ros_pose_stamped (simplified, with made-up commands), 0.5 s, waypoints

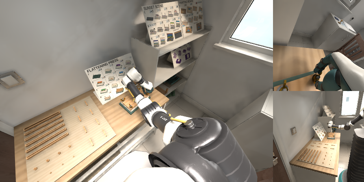R 453 -500 78, 1 0 -100, -62 -78 -1, 17, tips 5 31 124, 24 60 125, 9 66 127, -10 40 64, -21 39 58. Base. Head -40 46. Camera 59 -59 707, 53 -44 -73, -64 -77 0
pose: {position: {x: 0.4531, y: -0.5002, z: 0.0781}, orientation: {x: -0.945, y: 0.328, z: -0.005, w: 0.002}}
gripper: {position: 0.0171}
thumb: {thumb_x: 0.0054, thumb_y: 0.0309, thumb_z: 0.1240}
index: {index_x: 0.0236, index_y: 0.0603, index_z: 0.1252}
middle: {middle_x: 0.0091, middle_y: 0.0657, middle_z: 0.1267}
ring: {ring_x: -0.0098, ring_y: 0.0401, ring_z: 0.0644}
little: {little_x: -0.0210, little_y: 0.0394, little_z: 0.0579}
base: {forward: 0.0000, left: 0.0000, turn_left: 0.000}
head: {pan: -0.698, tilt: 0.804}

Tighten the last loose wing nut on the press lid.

pose: {position: {x: 0.4488, y: -0.4987, z: 0.0756}, orientation: {x: -0.915, y: 0.404, z: 0.001, w: 0.003}}
gripper: {position: 0.0019}
thumb: {thumb_x: 0.0150, thumb_y: 0.0366, thumb_z: 0.1233}
index: {index_x: 0.0236, index_y: 0.0601, index_z: 0.1252}
middle: {middle_x: 0.0066, middle_y: 0.0593, middle_z: 0.1247}
ring: {ring_x: -0.0099, ring_y: 0.0399, ring_z: 0.0645}
little: {little_x: -0.0209, little_y: 0.0395, little_z: 0.0575}
base: {forward: -0.0002, left: -0.0001, turn_left: 0.000}
head: {pan: -0.695, tilt: 0.804}
